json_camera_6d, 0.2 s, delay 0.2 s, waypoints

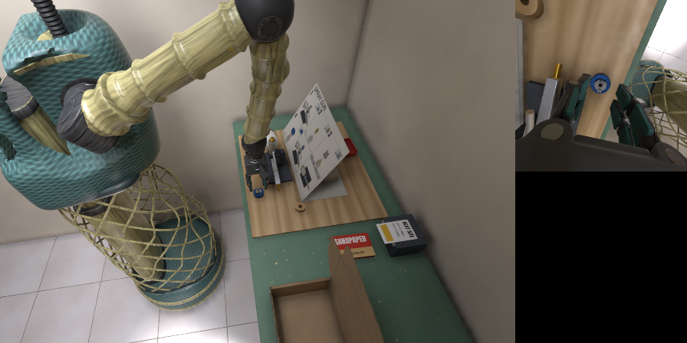R 0 47 1179, 5 65 76, -99 14 -5, 46. Base. Camera 1014, -6 -64 -76
{"arm": {"position": [0.000, 0.047, 1.179], "rotation": [0.142, 0.750, -0.646, -0.989, 0.141, -0.054], "gripper": 0.046}, "base": [0.000, 0.000, 0.000]}

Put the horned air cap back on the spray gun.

{"arm": {"position": [0.000, 0.049, 1.182], "rotation": [0.142, 0.751, -0.645, -0.989, 0.141, -0.053], "gripper": 0.026}, "base": [0.000, 0.000, 0.000]}
